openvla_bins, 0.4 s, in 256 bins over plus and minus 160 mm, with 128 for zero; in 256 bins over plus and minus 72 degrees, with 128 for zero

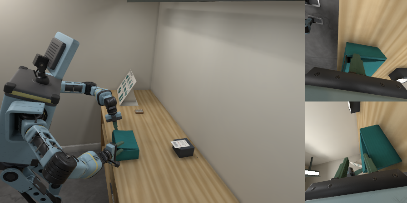R -194 281 1256, 51 -20 84, -15 94 32, 44. L -266 203 1471, 16 96 24, 94 -22 25, 0. Base. Camera 1754, 10 -91 -41

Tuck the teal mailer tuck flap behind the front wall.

130 118 126 128 128 128 103 130 120 123 128 128 128 1 128 128 128
